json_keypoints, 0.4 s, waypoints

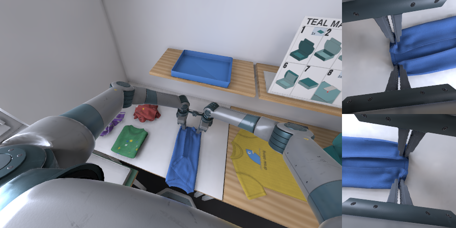R 622 -24 798, 0 12 -99, 100 -1 0, 7. L 625 83 798, 0 -12 -99, -100 1 -1, 7. Base. Head 18 52. Camera 127 24 1593, 58 19 -79, 31 -95 0
{"right": {"points": [621.4, -38.6, 916.8, 608.3, -23.6, 797.7, 635.6, -23.9, 797.8]}, "left": {"points": [624.2, 97.7, 916.9, 611.4, 82.9, 797.8, 638.1, 82.7, 797.9]}, "base": [0.0, 0.0, 0.000], "head": [0.315, 0.909]}

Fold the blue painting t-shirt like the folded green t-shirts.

{"right": {"points": [609.7, -38.8, 913.8, 598.8, -23.9, 794.7, 621.1, -24.1, 794.7]}, "left": {"points": [613.2, 97.7, 913.7, 602.5, 83.0, 794.6, 624.2, 82.8, 794.6]}}
